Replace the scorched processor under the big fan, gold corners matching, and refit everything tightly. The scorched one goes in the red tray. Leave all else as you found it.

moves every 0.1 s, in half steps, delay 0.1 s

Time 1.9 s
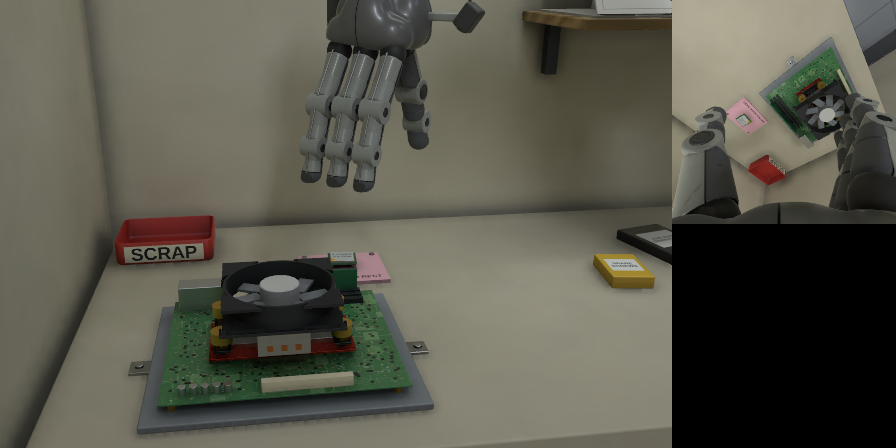C520 R511544434500600500447500415152t500408676i530590678m500590678r470590678e596443394

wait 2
R500502500e497492502
Re495482503
Re492476503
Re491472504
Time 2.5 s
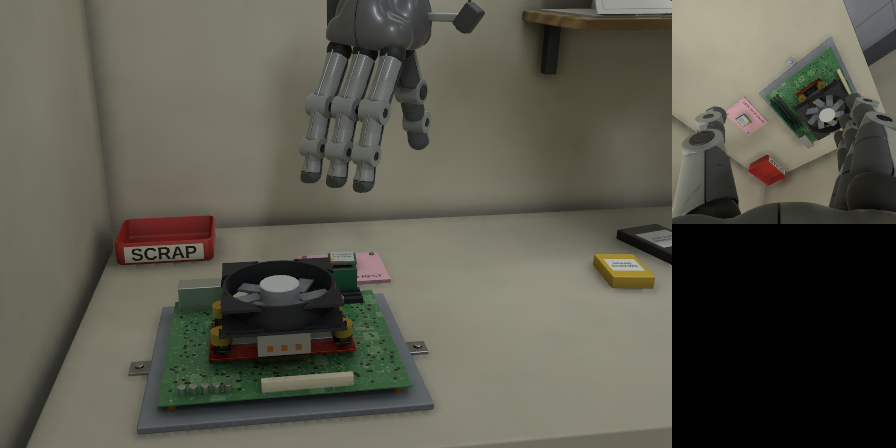C520 R511544434500600500447500415152t500408676i530590678m500590678r470590678e595441394

Re490470507
Re490472507
Re491474504
R500498500e492480503
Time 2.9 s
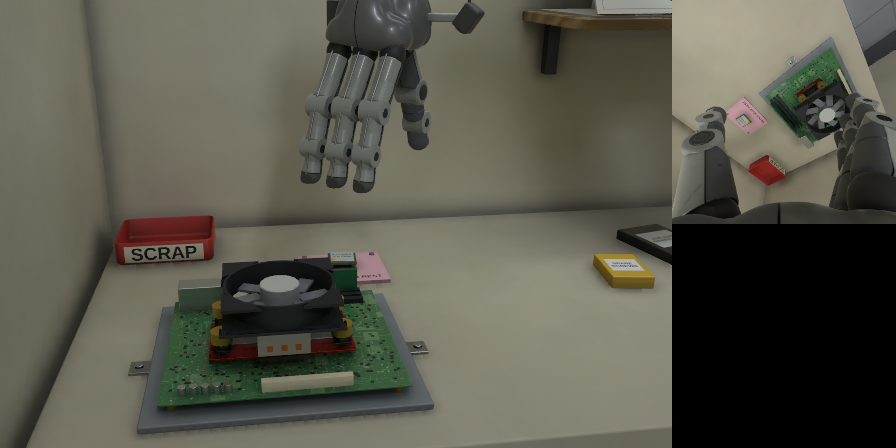C520 R511544434500600500447500416152t500408676i530590678m500590678r470590678e593435396

Re497486502
hold
hold
hold
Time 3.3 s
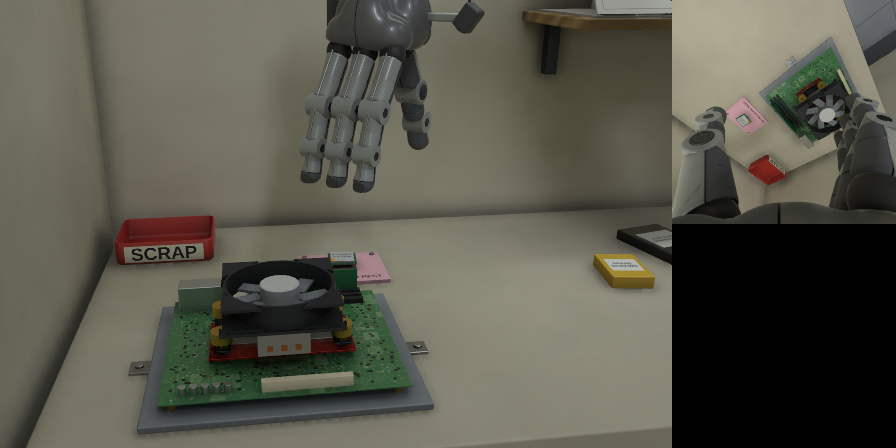C520 R511544434500600500447500415152t500408676i530590678m500590678r470590678e591432396

hold
B503500500
B513500500
B525500500
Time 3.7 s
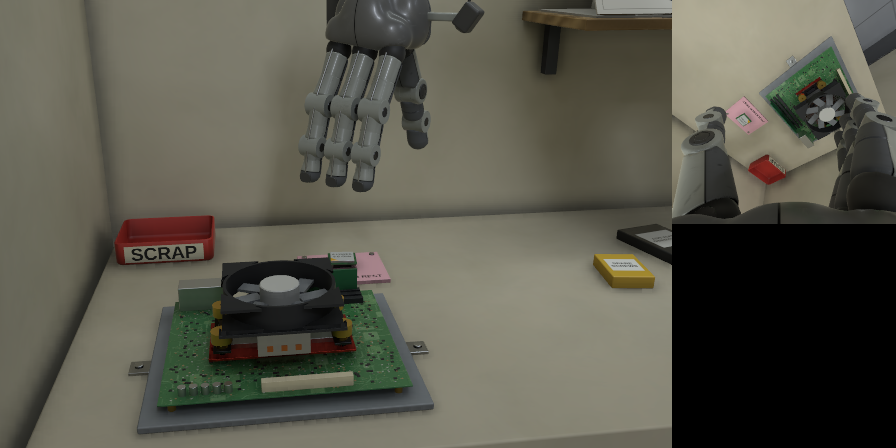C520 R510544434500600500447500415152t500408676i530590678m500590678r470590678e591432396

B530500500
B522500500
hold
hold
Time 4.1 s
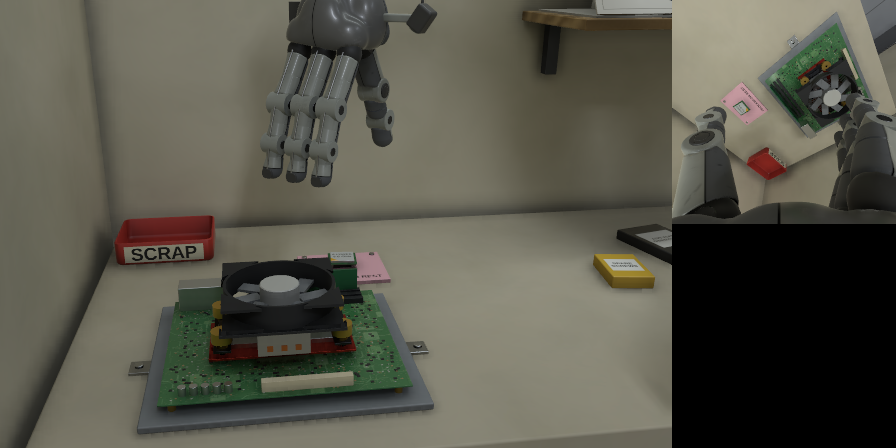C520 R501545440500600500447500415152t500408676i530590678m500590678r470590678e582432402

hold
hold
hold
hold
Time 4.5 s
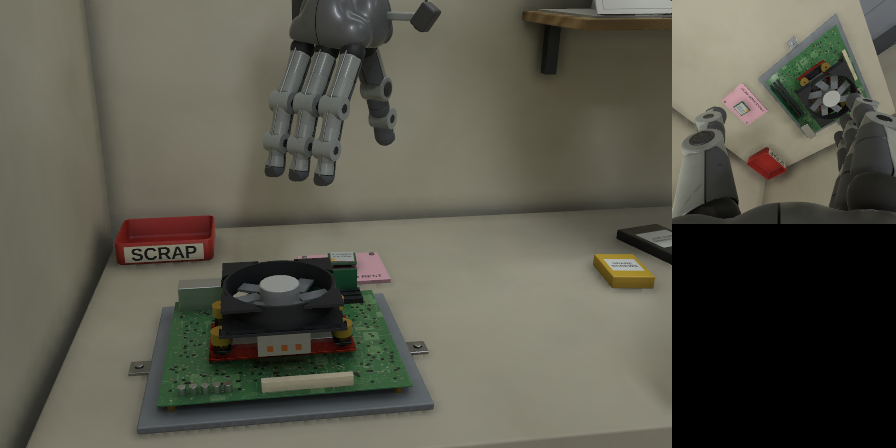C520 R501544440500600500447500415152t500408676i530590678m500590678r470590678e582432402

R490510485500488500500t500502500i500498500m500498500r500498500
R475524469500472500500t500505500i500495500m500495500r500495500
R461536449500456500500
R449544435500444500500i500499500m500499500r500499500
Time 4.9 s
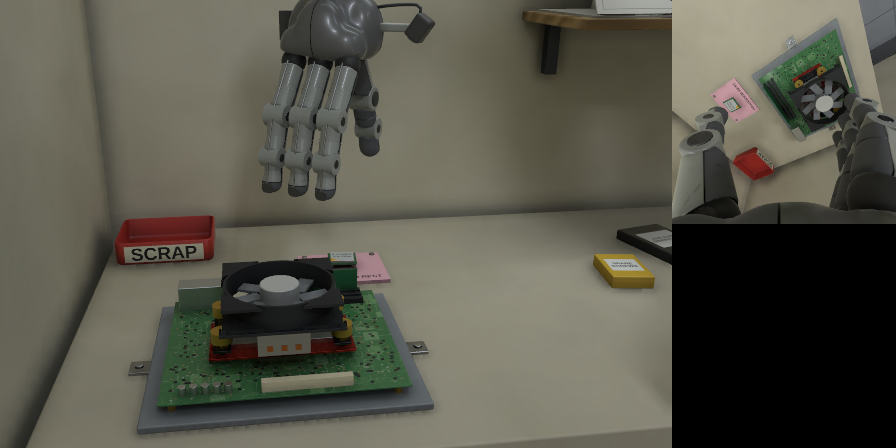C520 R498548435500600500460500408152t500411676i530586679m500586679r470586679e580433402

R446548431500440500500t500508502i500496501m500496501r500496501
R447548432500442500500t500501500i500499500m500499500r500499500
R463536448501454502500t500509503i500495501m500495501r500495501
R476522466500470503500t500498499i500500499m500500499r500500499
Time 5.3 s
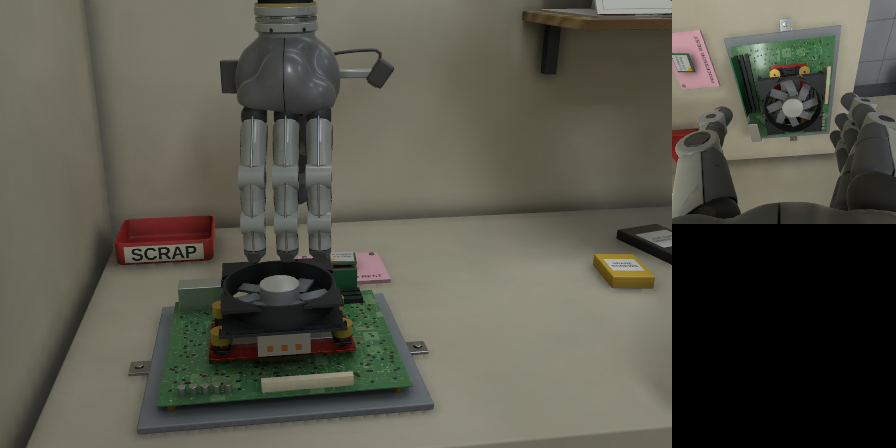C520 R487558420501600500503500400145t500416677i530584679m500584679r470584679e570439403

R488510484498486501500t500506502i500497501m500497501r500497501
Rt500496498i500502499m500502499r500502499
hold
hold
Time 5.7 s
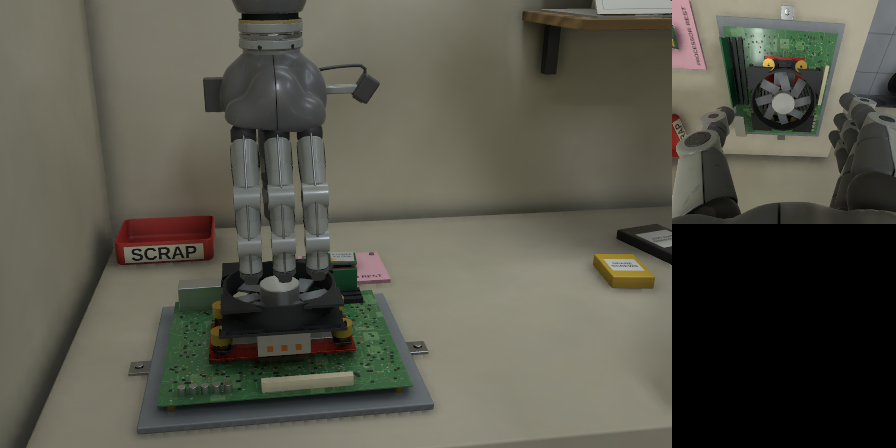C520 R484561417501600500513500401142t500417678i530582679m500582679r470582679e567441403

hold
hold
R493510497
R488524494
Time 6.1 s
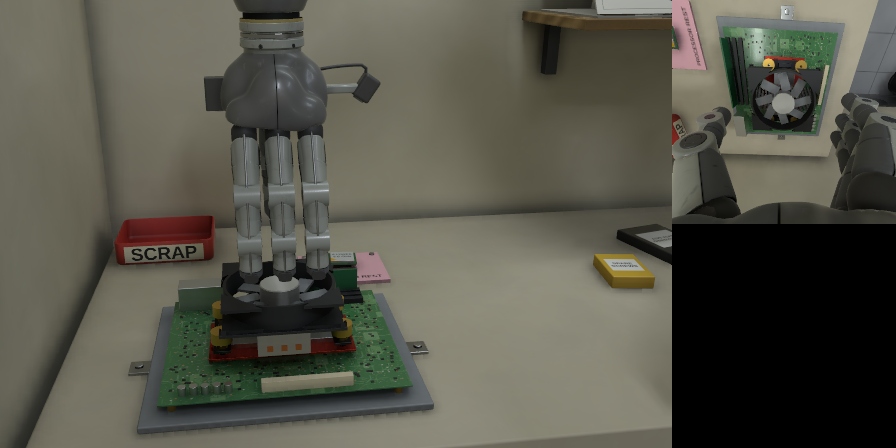C520 R484561417500600500513500401147t500414676i530584678m500584678r470584678e568441403

R492536496
R499540498
R500540500
R500540500
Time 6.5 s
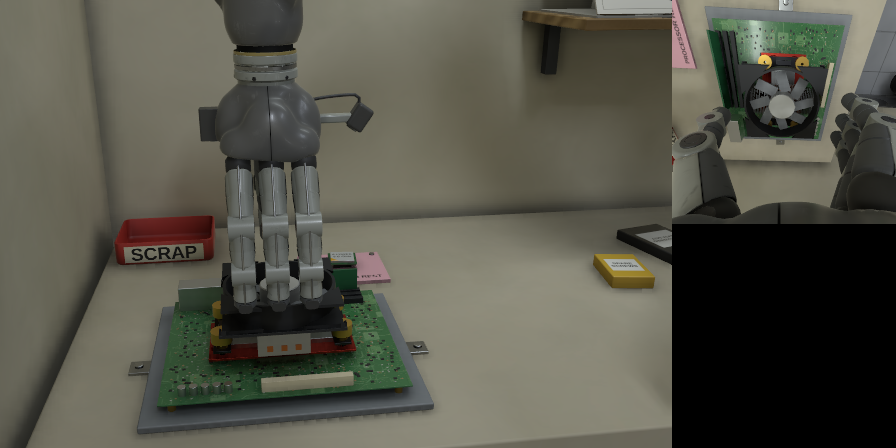C520 R483569416500600500513500401147t500414676i530584678m500584678r470584678e564444404

R500536500
R502530499
R502516499
R500504500
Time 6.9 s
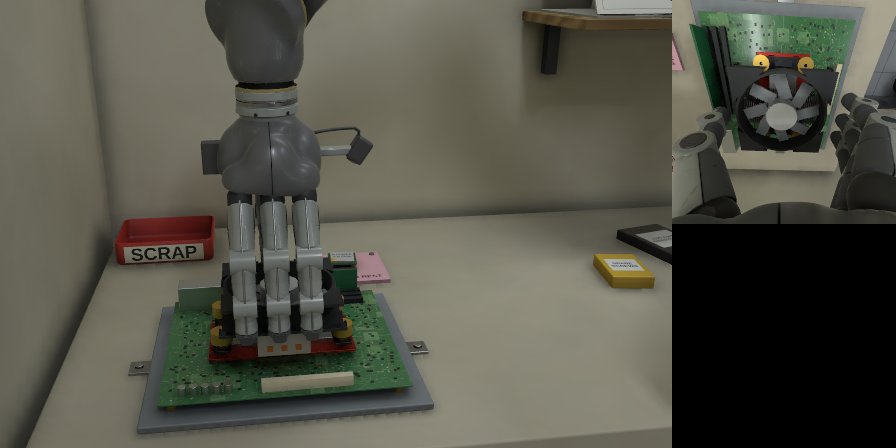C520 R483576416501600500513500401147t500414676i530584678m500584678r470584678e560447405

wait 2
Rt500509500i500492500m500492500r500492500
Rt500513500i500488500m500488500r500488500
Ri500488500m500488500r500488500
Rt500507500i500489500m500489500r500489500
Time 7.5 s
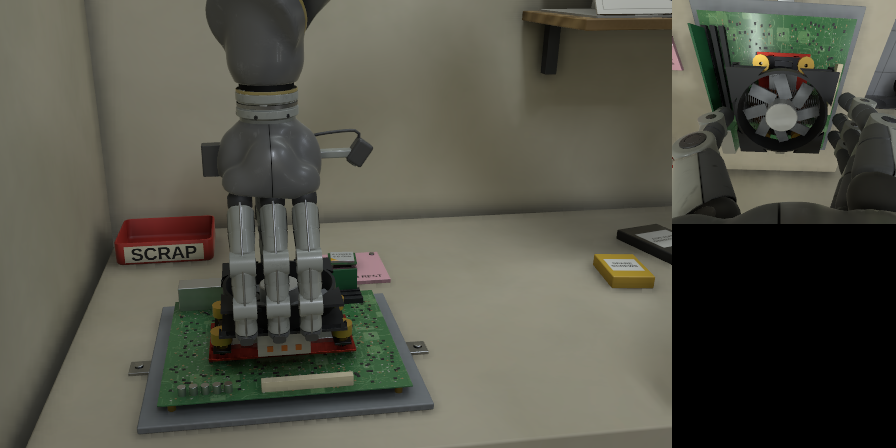C520 R483576416500600500513500401133t500421676i530577678m500577678r470577678e560447405

Rt500504500i500489500m500489500r500489500
Rt500498500i500488500m500488500r500488500
Rt500497500i500500501m500500501r500500501
Rt500511502i500497501m500497501r500497501
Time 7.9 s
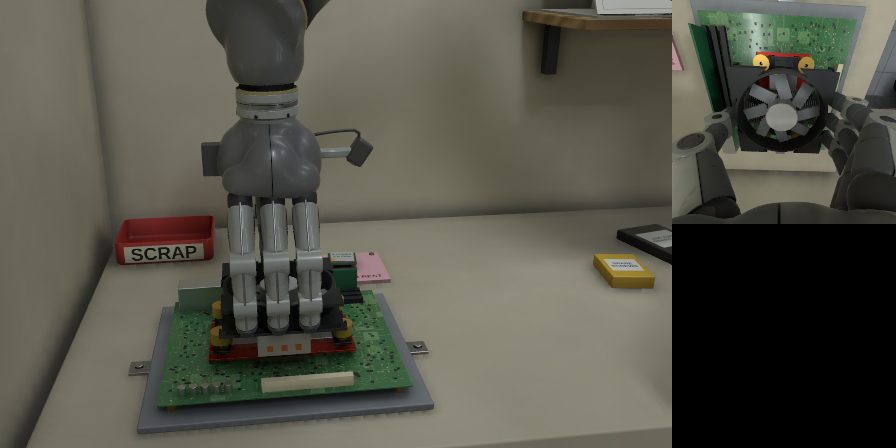C520 R483576416500600500513500401115t500426676i530564678m500564678r470564678e560447405

Rt500528502i500490501m500489501r500490501
Rt500543498i500477499m500477499r500477499
Rm500477499r500478499
Rt500540496i500477498m500475498r500476498
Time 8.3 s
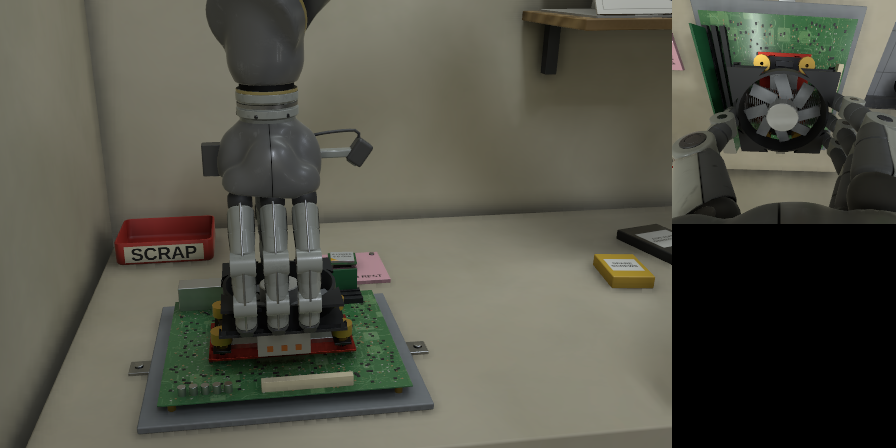C520 R483576416500600500513500401110t500430677i530562679m500564679r470563679e560447405

R502498499498500501500i500479499r500478499
Rt500541497r500479499
Rm500477499r500480499
hold
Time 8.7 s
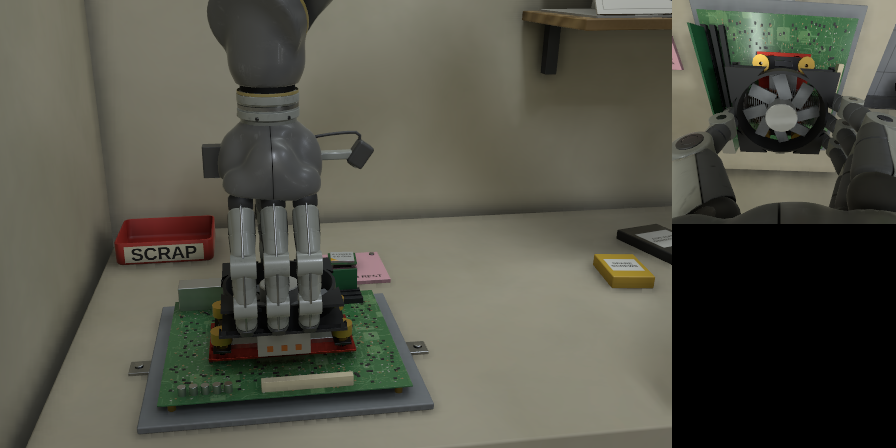C520 R483576416500600500513500401110t500429676i530560678m500562678r470560678e560447405

hold
R500488500
R500480500
R501480502
R503480500
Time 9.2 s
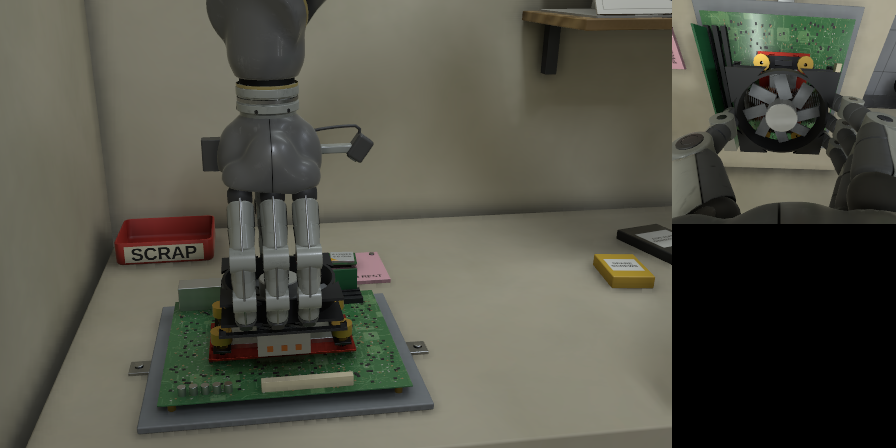C520 R483574416500600500513500401110t500429676i530560678m500562678r470560678e561446405

R515480497
R535480490
R563486482
R588496475
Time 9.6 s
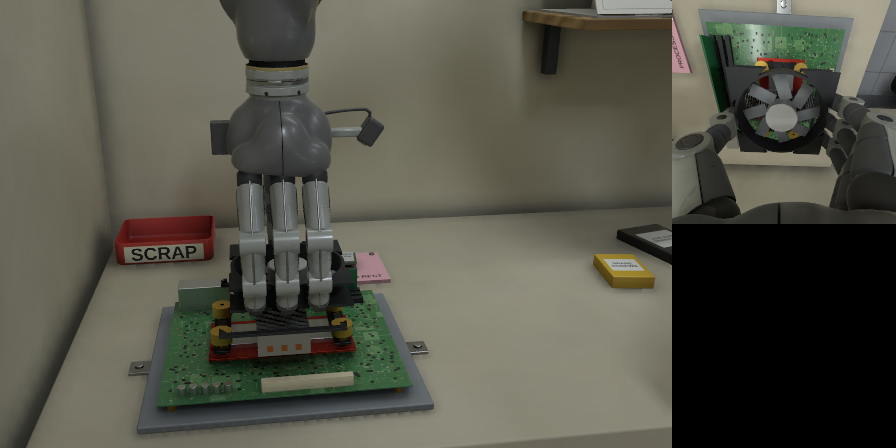C520 R486570415500600500513500401110t500429676i530560678m500562678r470560678e565442404

R600498471
R604498470
R605500472
R604500470
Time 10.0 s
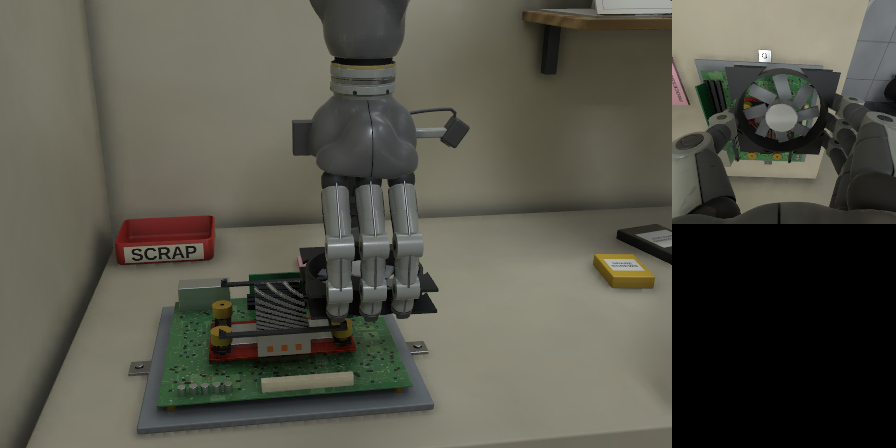C520 R508570409499600500513500401110t500429676i530560678m500562678r470560678e579432399

R604498470
R602500472
R583510475
R562524480499500496500
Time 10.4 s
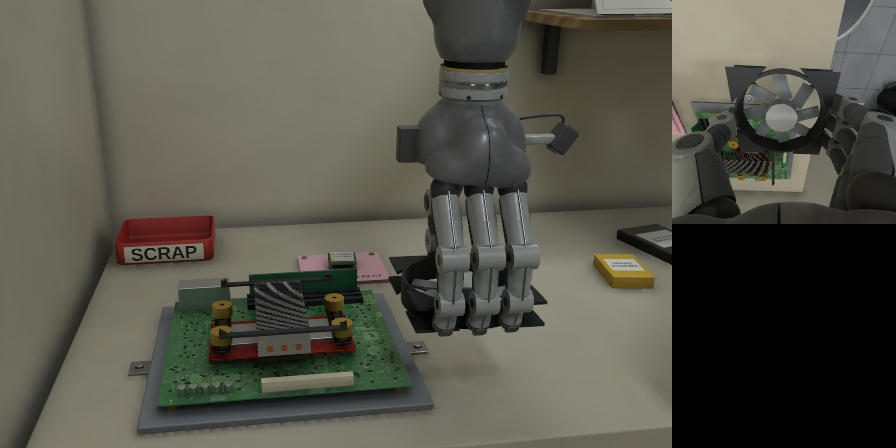C520 R531570402499600500513500401110t500429676i530560678m500562678r470560678e595425393

R539536489
R521546495
R510556497
R502560499e442524514
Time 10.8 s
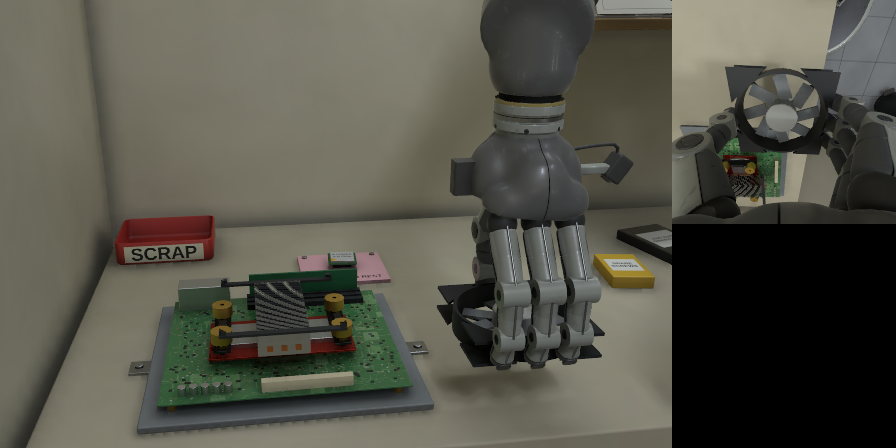C520 R541578400500600500513500401110t500429676i530560678m500562678r470560678e594425393

R500552500
R500538500
R503520500
hold
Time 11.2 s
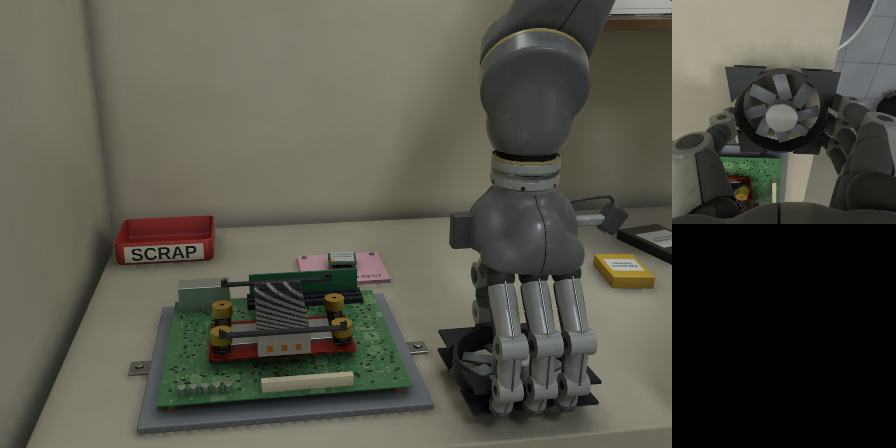C520 R541589399501600500513500401110t500429676i530560678m500562678r470560678e582431396

hold
hold
hold
R498504501501500502500
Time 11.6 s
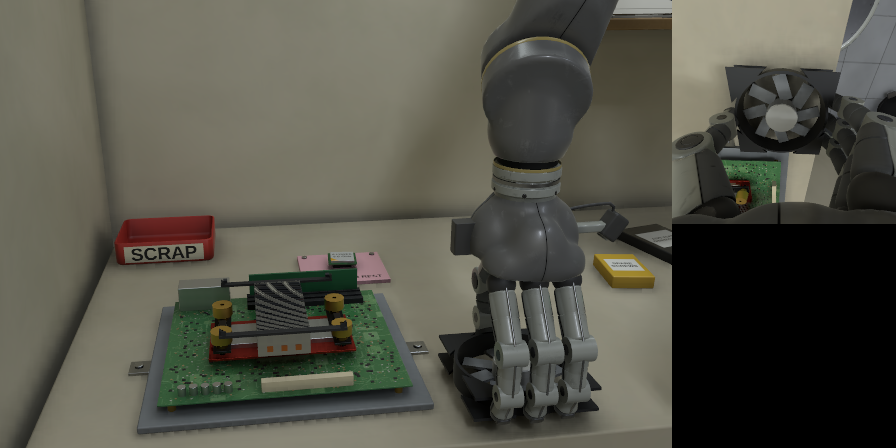C520 R541590399501600500513500401110t500429676i530560678m500562678r470560678e581431396

R498510501
R500514500
R500512500
R500506500
